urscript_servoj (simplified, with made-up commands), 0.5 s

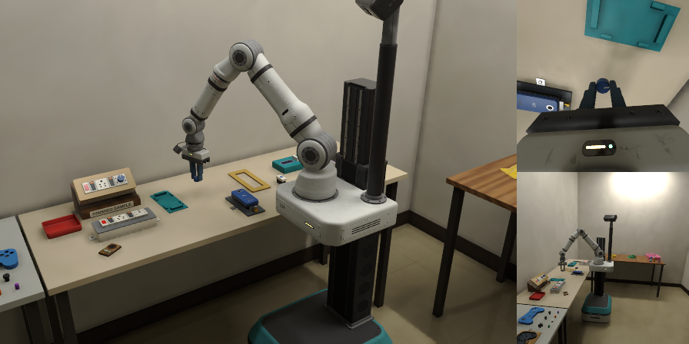R joints 61 37 109 -1 34 100, 309 -446 853, 0 -1 -100, 33 -94 1, 25. Torso joints 493. Base. Camera 1077 1235 1697, -49 -77 -41, -84 54 -1
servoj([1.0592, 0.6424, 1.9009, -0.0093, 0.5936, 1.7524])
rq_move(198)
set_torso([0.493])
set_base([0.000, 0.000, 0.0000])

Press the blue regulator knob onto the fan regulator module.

servoj([0.8041, 0.7272, 1.7222, 0.0030, 0.6888, 2.2273])
rq_move(221)
set_base([0.000, 0.000, 0.0004])
